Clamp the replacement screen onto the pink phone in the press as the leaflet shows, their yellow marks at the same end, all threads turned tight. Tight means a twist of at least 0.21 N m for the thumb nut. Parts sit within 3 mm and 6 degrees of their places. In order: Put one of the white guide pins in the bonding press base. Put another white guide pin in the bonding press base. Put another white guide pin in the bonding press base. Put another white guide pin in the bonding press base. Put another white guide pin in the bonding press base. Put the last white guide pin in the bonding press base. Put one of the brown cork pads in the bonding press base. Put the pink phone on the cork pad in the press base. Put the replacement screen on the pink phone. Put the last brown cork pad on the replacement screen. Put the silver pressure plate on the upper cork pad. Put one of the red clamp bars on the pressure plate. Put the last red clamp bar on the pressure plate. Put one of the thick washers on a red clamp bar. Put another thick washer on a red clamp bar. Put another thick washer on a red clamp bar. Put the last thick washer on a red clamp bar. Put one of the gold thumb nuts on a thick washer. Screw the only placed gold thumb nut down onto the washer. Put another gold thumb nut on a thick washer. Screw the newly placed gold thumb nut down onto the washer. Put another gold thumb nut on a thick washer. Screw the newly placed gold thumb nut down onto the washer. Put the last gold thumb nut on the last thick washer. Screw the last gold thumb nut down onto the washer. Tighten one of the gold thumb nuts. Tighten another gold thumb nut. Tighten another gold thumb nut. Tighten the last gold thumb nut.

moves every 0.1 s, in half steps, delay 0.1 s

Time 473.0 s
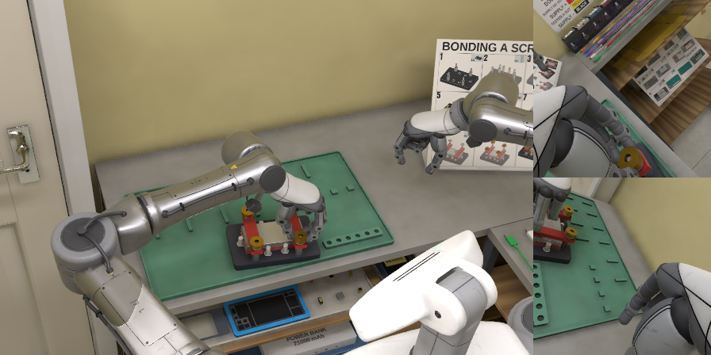C544 R598762533499600500410499543027t514521634i516581635m507547580r489543571e691707468 L539779498502600501400502495014t516466633i526432636m506439633r489453560e451729437

L500496484t502468486i495524490m500504498
Lt502468486
Lt502468487
Lt501479492i496516494m500503498
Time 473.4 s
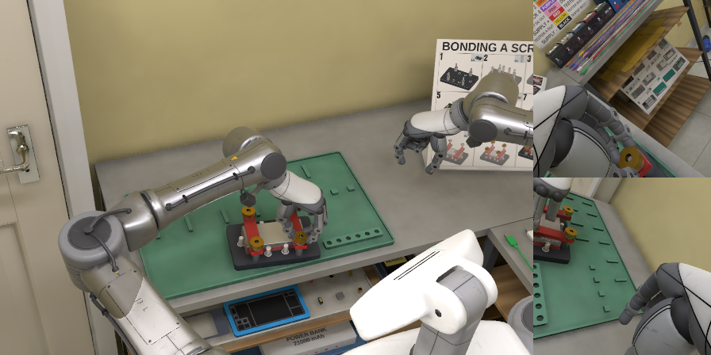C544 R598761533499600500410499543027t514521634i516581635m507547580r489543571e691706468 L539779498503600500400503503014t516466633i527432636m506439633r489453560e452730438

L499496489499500502500t500495499i500504499m500501500
L499496489499498502500t500501500i501500500m500499500
L500496490500496500500i501500500
L500496490500496500500i500499500m501499500
L498496490500496500500t500500499m501498500
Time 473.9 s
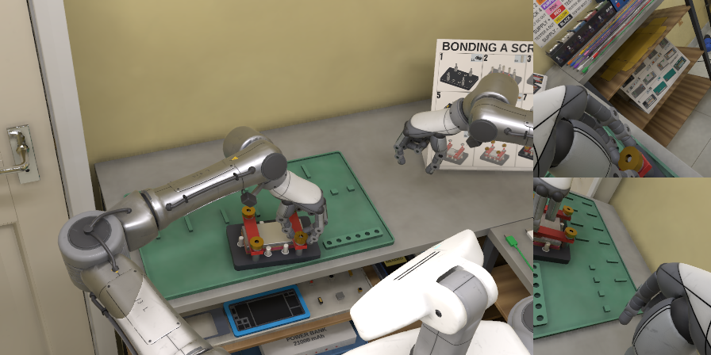C544 R598761533499600500410499543027t514521634i516581635m507547580r489543571e691706468 L539779497502600500400502501017t516468634i528430636m505439634r489453560e452730438

L499492492499496502500t500503500i500496500m501495500
L500486490t499507500i499494499m501488500r500502504
L499478492t499508501i498494499m501485500r500503507
L497470497m501489501r500503507
